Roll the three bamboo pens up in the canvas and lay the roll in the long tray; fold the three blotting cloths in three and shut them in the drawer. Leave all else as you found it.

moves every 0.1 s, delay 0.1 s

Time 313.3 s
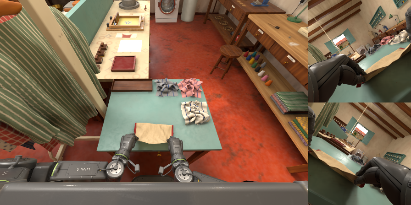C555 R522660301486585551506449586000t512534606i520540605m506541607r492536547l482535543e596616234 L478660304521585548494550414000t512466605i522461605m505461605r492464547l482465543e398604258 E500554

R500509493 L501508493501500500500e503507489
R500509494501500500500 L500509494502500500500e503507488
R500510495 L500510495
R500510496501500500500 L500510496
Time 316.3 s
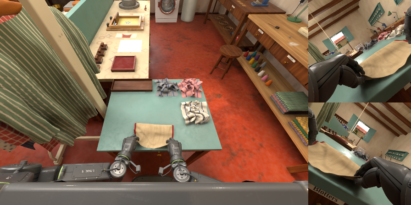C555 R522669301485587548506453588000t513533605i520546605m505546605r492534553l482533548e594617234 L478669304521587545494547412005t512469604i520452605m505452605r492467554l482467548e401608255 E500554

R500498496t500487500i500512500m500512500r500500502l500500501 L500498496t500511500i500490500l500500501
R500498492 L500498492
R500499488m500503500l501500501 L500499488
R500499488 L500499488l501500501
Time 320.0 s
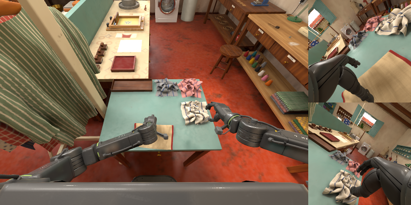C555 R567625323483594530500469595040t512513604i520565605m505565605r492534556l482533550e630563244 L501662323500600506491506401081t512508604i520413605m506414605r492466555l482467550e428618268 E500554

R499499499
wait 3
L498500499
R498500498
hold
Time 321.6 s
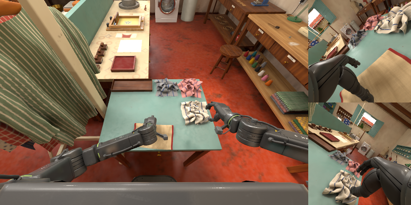C555 R567625323483594530500469595040t512513604i520565605m505565605r492534556l482533550e630563244 L501664323500600506491506401081t512508604i520413605m506414605r492466555l482467550e428618267 E500554

L499507499501500500500
L499507499e500500501
L499506499
L499506499
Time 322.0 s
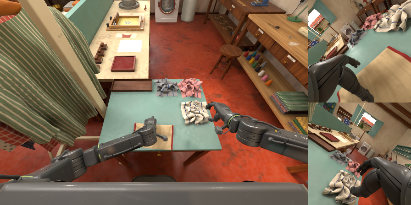C555 R567625323483594530500469595040t512513604i520565605m505565605r492534556l482533550e630563244 L501667323500600507491507401081t512508604i520413605m506414605r492466555l482467550e428619267 E500554

L499507499
L499507499
L499507499
L499505499
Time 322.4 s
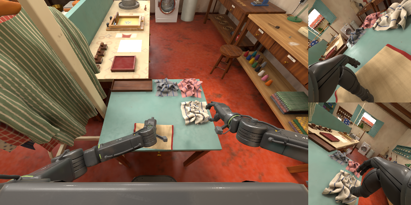C555 R567625323483594530500469595040t512513604i520565605m505565605r492534556l482533550e630563244 L500670323500600507491507401081t512508604i520413605m506414605r492466555l482467550e428619267 E500554

hold
hold
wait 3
L499499501497500500500t500496501i500501500m500502500
L499499502495500500500m500501500
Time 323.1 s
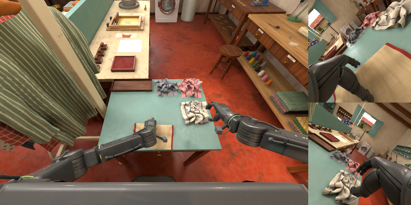C555 R567625323483594530500469595040t512513604i520565605m505565605r492534556l482533550e630563244 L500671323500600507491507401081t512508604i520413605m506414605r492466555l482467550e429619266 E500554

L499499502495500500500t500491502i500503501m500504500r500500499l500500499
L500499500t500496500i500504500m500504500r500501500l500501500
Lt500498500i500502500m500501500r500501500l500501500
Lt500495500i500503500m500503500r500500499l500500499
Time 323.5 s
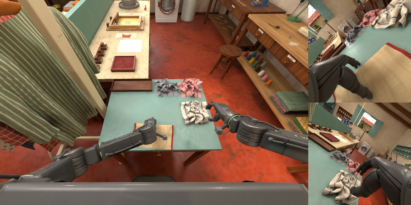C555 R567625323483594530500469595040t512513604i520565605m505565605r492534556l482533550e630563244 L500671323500600502492502400074t512502605i520415606m506416605r492466555l482467550e429618268 E500554

Lt500501499m500502500r500499500l500499500
Lt500498500i500501500m500503500
Lt500503499m500501500r500500501l500500501
Lt500498500m500502500
L499500499t500492500i500503500m500504500r500500498l500500499
L499501499t500498500m500503500r499500500l501500500
L499502499i500503500r500500501
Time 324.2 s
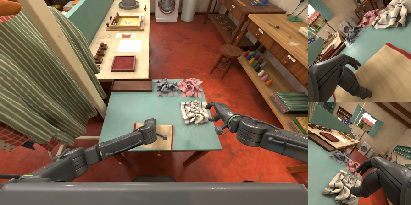C555 R567625323483594530500469595040t512513604i520565605m505565605r492534556l482533550e630563244 L501671323500600502491502400065t513498605i520420606m505421605r492466555l482467550e429618268 E500554

L499502499r500500501l500500501
L499502499
hold
hold
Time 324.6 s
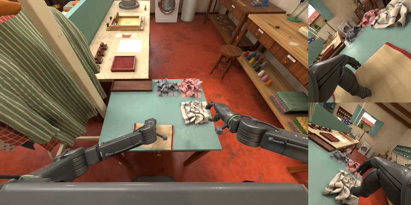C555 R567625323483594530500469595040t512513604i520565605m505565605r492534556l482533550e630563244 L500671323500600502491502400063t512498605i520422606m505423605r492466556l482467550e429619267 E500554

Lt500498500i500501500m500502500
Li500499500m500501500
Lt500493500i500502500m500503500r500500499l500500499
L499500499t500499500i500503500m500501500r500500499
Lt500496500i500502500m500503500
Lt500491500i500504500m500506500r500500498l501500498
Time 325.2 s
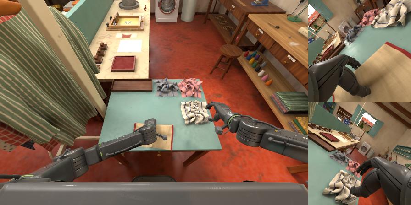C555 R567625323483594530500469595040t512513604i520565605m505565605r492534556l482533550e630563244 L500672323500600502491502400057t513494605i519424606m505425605r492466555l482467550e429619267 E500554

Lt501487499i500505500m500508499r500500497
Lt501487499i500506500m500508499l501500498
Lt501487499i500506500m500509499r500500498l501500498
Li500506500m500509499r500500498
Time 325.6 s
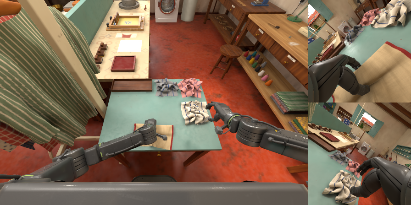C555 R567625323483594530500469595040t512513604i520565605m505565605r492534556l482533550e630563244 L500672323500600502491502400050t513490605i520427606m505427605r492466552l482467548e429619267 E500554

Lr500500498l500500498
Lt500487499i500506500m500509499r500500498l500500498
Lt500487498m500509499r500500498
Lt500487498m500509499r500499498l500499498
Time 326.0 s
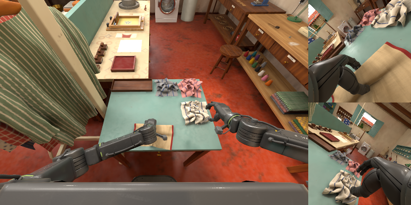C555 R567625323483594530500469595040t512513604i520565605m505565605r492534556l482533550e630563245 L500672323500600502491502400048t513489605i520430606m505428605r492467550l482467545e429619267 E500554

Lt500487498i499505499m500509499
Lt500487498i499506499m500510498
Lt500487498i500506499m499510498r500499499l500499499
Lt500487498i500506500
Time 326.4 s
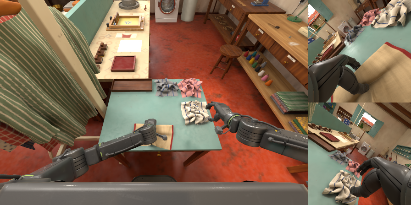C555 R567625323483594530500469595040t512513604i520565605m505565605r492534556l482533550e630563245 L500672323500600502491502400043t513486604i519432605m506431605r492466548l482466544e429619267 E500554

Lt500487498m499509499
Lt500487498i500506500m500509499r499499499
hold
Lt500490499i500505500
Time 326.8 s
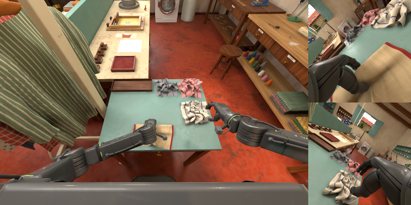C555 R567625323483594530500469595040t512513604i520565605m505565605r492534556l482533550e630563245 L500671323500600502491502400039t513485604i520433606m505433605r492465547l482465543e429619268 E500554

Lt500493499i500503499m500506499
Lt500495499r500500501l500500501
Lt499496500i500501500m500504500r500500502
Lt499497500r500501503l501501502
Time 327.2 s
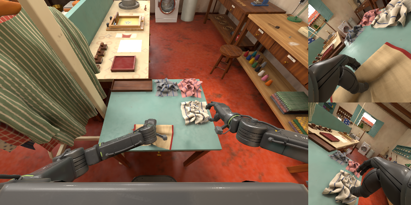C555 R567625323483594530500469595040t512513604i520565605m505565605r492534556l482533550e630563245 L500672323500600502491502400037t514484604i520434605m505434605r491464547l482465543e429619268 E500554

Lt499498500l501501503
Lr500501503
Li499500500
Lt499500500i500499500m500501500l500500501
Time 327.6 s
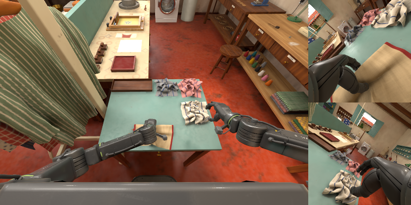C555 R567625323483594530500469595040t512513604i520565605m505565605r492534556l482533550e630563245 L500672323500600502491502400038t513485604i520434606m505435606r491465550l482466545e429619267 E500554

Lt499506500i500495500m500496500r500500502l500500501
Lt499510500i500492500m500492500r500501503l500500502
Lt500510500i500492500m500492500
Lr500500502
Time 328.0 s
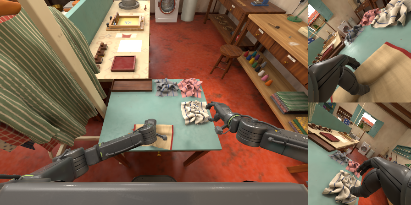C555 R567625323483594530500469595040t512513604i520565605m505565605r492534556l482533550e630563244 L500672323500600502491502400050t512491605i520428606m505429606r491466554l482466548e429619267 E500554

Ll500500501
Lt500501500
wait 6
R497500499t500505500i500496500m500496500 L500495500t500501500i500499500m500498500
R495502499m500495500 L500491500
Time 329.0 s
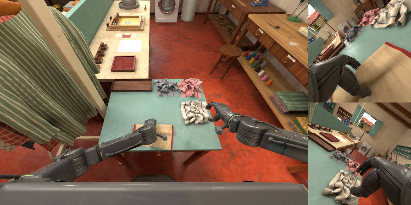C555 R567625323483594530500469595040t512513604i520565605m505565605r492534556l482533550e630563244 L500672323500600502491502400058t513496605i520425606m505426606r491466555l482466549e429619267 E500554

R491505500i500496500 L500485500
R488507500t500504500i500496500m500495500 L499482499t500497500i500502500m500503500l501501501
R485509500i500496500m500495500 L498480499500502499500t500492500i500507500m500509500
R482511499499500500500t500503500i500496500 L497480499501505499500t500488500i500511500m500512500e489493506
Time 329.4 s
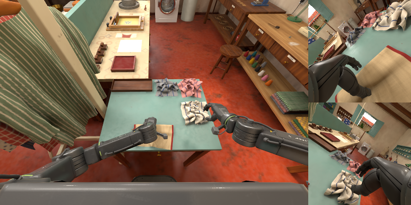C555 R565626324483594530500469595030t513518604i520560605m505560605r492534556l482533550e629567245 L501668323500600502491502400060t513497605i520425606m505425606r491466555l482466549e429618268 E500554

R478514498498500501500t500503500i500496500m500495500 L492481498502510499500t500489500i500511500m500512500e480490506
R473516498497500501500t500503500i500496500m500495500 L486482497503514499500t500495500i500504500m500506500e471486504
R468518498497501501500t500504500i500496500m500495500 L478483497504517499500t500497500i500505500m500504500e462483501
R465519497497501501500t500504500i500496500m500495500 L473484496504518498500t500497500
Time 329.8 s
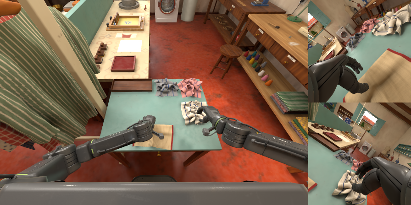C555 R558631323482594528500471596021t513521604i520555605m505554605r492534556l482533550e626577247 L499661323502600504482504402036t513485605i520436606m505438606r491466555l482467550e423615269 E500554

R463520497497501501500t500504500i500496500m500495500e478539513 L469485495504519498500t500497499i500504499m500503499
R464521496496501501500t500504500i500496500m500495500 L467486495504519498500t500499500i500501500m500500499
R466521497496501501500t500504500i500496500m500495500 L467488496504519499500t500499500
R469520497496501501500t500504500i500496500m500495500 L468491496504519499500t500499500i500502500m500503500
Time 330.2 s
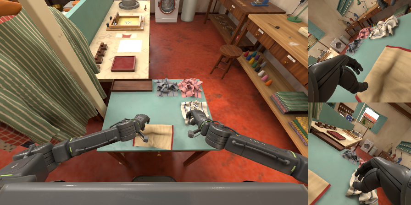C555 R545639322481595524502476597010t513526604i520550605m505547605r492534556l482533550e619590251 L488655322505599509458510410030t513482604i520439605m505440605r491466555l482467550e408607268 E500554

R474518497497500501500t500504500i500495500m500495500 L471495496503519498500t500495500i500506500m500504500
R478517497497500501500t500504500i500495500 L474497496503518498500m500504500
R481516497t500504500i500495500 L476499496502518497500t500496500i500505500m500505500
R483516498498501500500t500504500 L478500497502519497500t500496500i500506500
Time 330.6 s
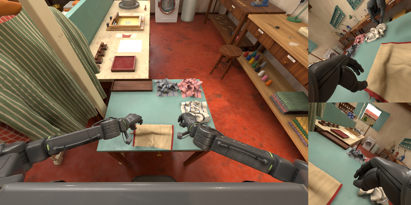C555 R536646322480596520503480598000t513531604i520545605m505542605r492534556l482533550e612600254 L478654321509599511439515422022t513478604i520444606m505444605r491466555l482467550e395597266 E500554

R484515498498501500500t500504500 L478501497501519497500t500496500i500506500m500505500
R484515498497501500500t500504500 L479501498501519498500t500496500i500506500m500505500
R484514499t500504499i499497499m500498499r500500499 L480502497501519498500t500496500i500506500m500505500
R485514499498500500500t500508497i498495498m499496498r500500498l500500499 L481502497501519497500t500496500i500506500m500505500
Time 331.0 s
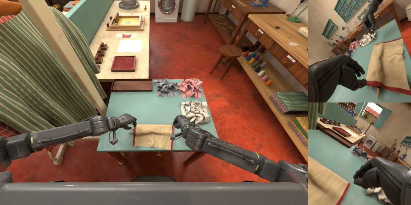C555 R530652321480596518504483598000t513534605i520543605m505542605r492534556l482533550e606606254 L471654320515598510424518438011t513474604i520451606m505450605r491466555l482467550e388587266 E500554

R488513499498500500500t500506497r500500497l500500498 L483503497501517497500t500496500i500506500m500505500
R490511498498500500500t500504499i499498499m500498499 L485503497501516497500t500495500m500505500
R491511498498500501500r500500498l500500498 L484505499502515498500t500495500m500505500e518442554
R491511498498500501500r500500498l500500498 L480505501502516499500t500495500e524446552
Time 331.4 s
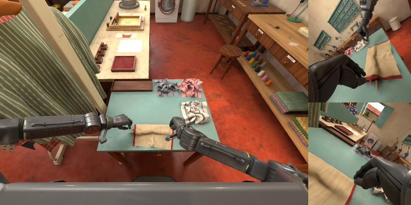C555 R526656321480597516504485599000t512534604i519542605m505541605r492534553l482533548e602610255 L466655319521597508413523456000t513469605i520457606m505456605r491466555l482467550e387573275 E500554

R492512499497501501500 L478506501502517500500t499495500e521464536
R493511499r500501499 L480508498501519499500t500498499i499502499m500501499e515483521
R495509498498501500500r500501499 L484510496500518499500t500493497i499504498m500504498r500500499l500500499e510499511
R497508498 L487510495500516499500t500494498i499503499m500503499r500500497l500500498e508504508
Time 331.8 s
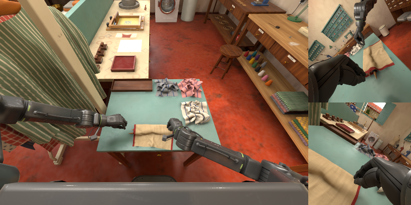C555 R523660321480597513505488599000t513535605i519542605m506541605r492534551l482533546e598612255 L460657319524597508408525472000t513466605i520458606m505458605r491466555l482467550e393559288 E500554

R499505499499500500500 L492507496500511500500t500496499e506503506
L496504498500506500500l500500498e505502505
Lr500499498e503501503
Ll500499498
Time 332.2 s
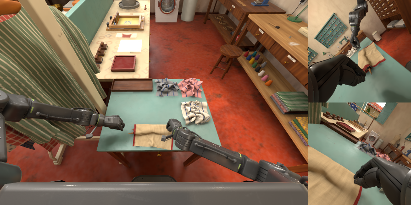C555 R523662320480597512505489599000t513535605i519542605m506541605r492535551l482533546e597613256 L456659318526596504405526486000t513466604i520458605m506459605r491466552l482467548e395560290 E500554

Ll500499499
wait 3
R502499499 L502499499
hold
hold
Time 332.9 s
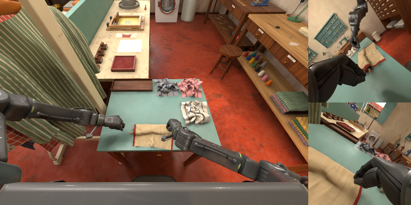C555 R523662320480597512505489599000t513535605i519542605m506541605r492535551l482533546e597612256 L456660318526596504405526486000t513466604i520458605m506459605r492465551l482466546e395560290 E500554

hold
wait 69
R501501501 L501504497500502495500e499512496
R501503502 L502509495501504491500e498524492
R500505503 L502514494501505487500e500532491
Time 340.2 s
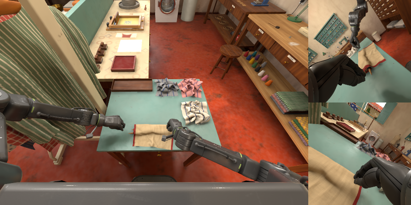C555 R523662321480597512505489599000t513535605i519542605m506541605r492535551l482533546e597612256 L457660318527596504405527487000t513466604i520458605m506459605r492465551l482466546e395561290 E500554

R500506503499500500500 L503516494502506486500e503535492
R500506503 L504517496501506486500e507536493
R501506503 L505518497501505487500e510537494
R501507502 L506519498501503490500e511534494
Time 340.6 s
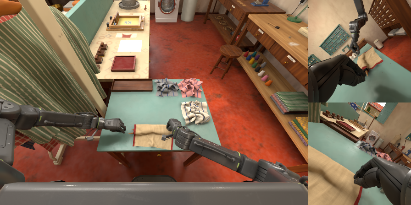C555 R523664322480597511505490599000t513535605i519542605m506541605r492535551l482533546e597613256 L458665317542591502410542494000t513466604i520458605m506459605r492465551l482466546e396572287 E500554

R501508502 L507519498e511528496
L506513498e507518497
Le504508499
L501501499
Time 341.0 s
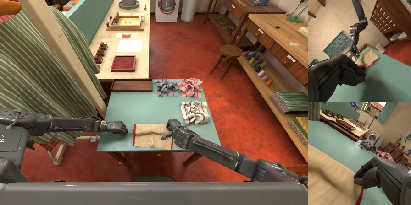C555 R523667323480597511505490599000t513535605i519542605m506541605r492535551l482533546e596613257 L461671316550586502414550496000t513466604i520458605m506459605r492465551l482466546e399582285 E500554

Lt501494498i499503499m499503498
Lt500496499i499502499m499502499
hold
R500500499
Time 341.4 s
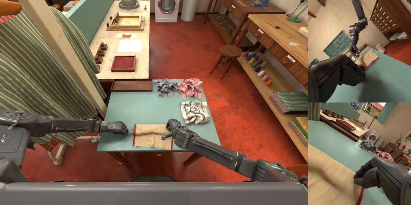C555 R523667323480597511505490599000t513535605i519542605m506541605r492535551l482533546e596613257 L461672316550586502414550496000t513465604i519459605m505459605r492465551l482466546e399583285 E500554

R500502499
R500504499 Lt501497499i500501500
R500505499
R501506499
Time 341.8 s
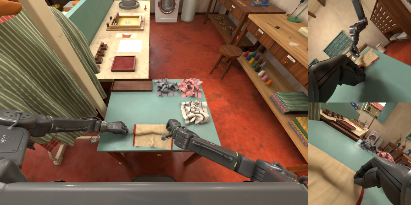C555 R523667323480597511505490599000t513535605i519542605m506541605r492535551l482533546e595613257 L461672316550587502414550496000t512465604i519459605m505459605r492465551l482466546e399583285 E500554

R501506499 Lt500496499
R501506499e499500503
R500505500t501506498i500496499m499496499
R500505500t501510496i499494498m499494497r500500499l500501499 Lt500497499
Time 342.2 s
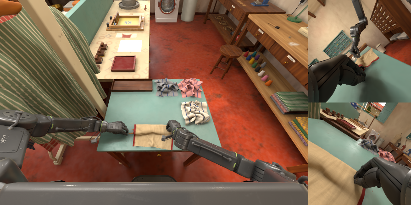C555 R523670323480597511505490599000t513535605i519542605m506541605r492535551l482533546e595614256 L461672316550587502414550496000t513465604i520458605m505459605r492465551l482466546e399583285 E500554

R500506499r500501498l500501498
R500506499m499494497 Lr500500501
Rr500500498l500501498
R500499499r500501498
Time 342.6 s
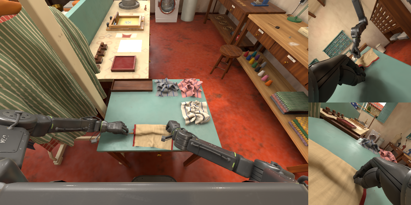C555 R523672323480597511505490599000t513536604i520541605m505539605r492536549l482534544e594614257 L461672316550587502414550496000t512465604i520458605m505459605r492465552l482466546e399583285 E500554

R501499499
hold
hold
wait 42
L500499500500500506500m500501499
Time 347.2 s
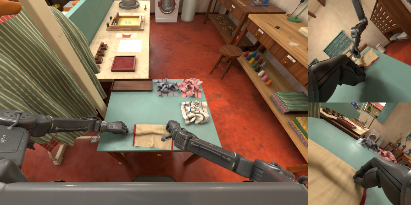C555 R523672323480597511505490599000t513536604i520541605m504539605r492536547l482535543e594614257 L461672316550587502414550496000t512465604i520458605m505459605r492465552l482466546e399583285 E500554

L500498500500500511500t500500499i500498500m500498499r500501501l500500501
L500498500500500511500t500504500i501493501m501494500r500501503
L500498499t500505500i501493500m501493500r500501503l500500501
Li501493501l500500501
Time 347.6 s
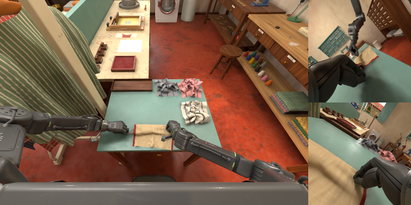C555 R523672323480597511505490599000t513536604i520541605m504539605r492536547l482535543e594614257 L460672317541591502409541496000t512467604i520457606m505455605r492466554l482466547e398579286 E500554

Li500493500r500500501l500500501
Li500497499l500500501
Lt500502500l500500501
L503500499
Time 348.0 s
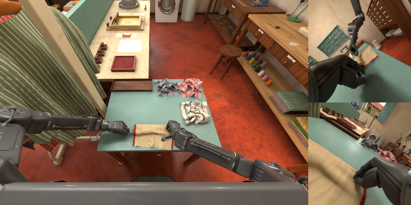C555 R523672323480597511505490599000t513536604i520541605m504539605r492536547l482535543e594614257 L460671317540591502409541496006t512469604i520450606m506451605r492466555l482466548e398578286 E500554

L505500499t501502501
L507500499l501501501
L508500499
L499500499
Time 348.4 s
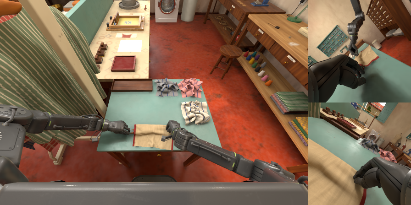C555 R523672323480597511505490599000t513536604i520541605m504539605r492536547l482535543e595614257 L462671317540591502409540496007t513470604i520450605m506451605r492466555l482467549e398579287 E500554

hold
Lt500502500
hold
Lt500504500
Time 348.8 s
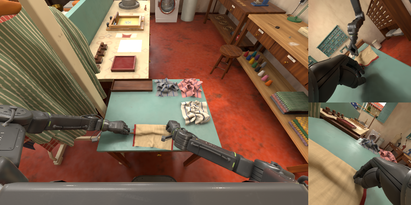C555 R523672323480597511505490599000t513536604i520541605m504539605r492536547l482535543e594614257 L461671317540591502409541496006t513469604i520450605m506451605r492466555l482467550e398579286 E500554

Lt499504501
L501500499500501501500
L502500499500501504500
L503500499500501508500e500494503
L505500500500500512500
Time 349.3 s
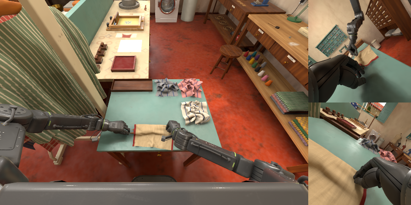C555 R523672323480597511505490599000t513536604i520541605m504539605r492536547l482535543e594614257 L461671317539592501408539497007t513470604i520450605m506451605r492466555l482467550e398578287 E500554

L506500500500500513500t500504501
L507499500500500511500
L507500500500500508500
L508500500
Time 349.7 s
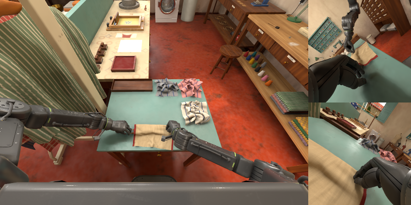C555 R523672323480597511505490599000t513536604i520541605m504539605r492536547l482535543e594614257 L462671317525597501403525497009t513472605i520450605m506451605r492466555l482467550e399574289 E500554

L508500500t499501500
L508500499t499500500
L508500499t499499500
L508501499t500498500
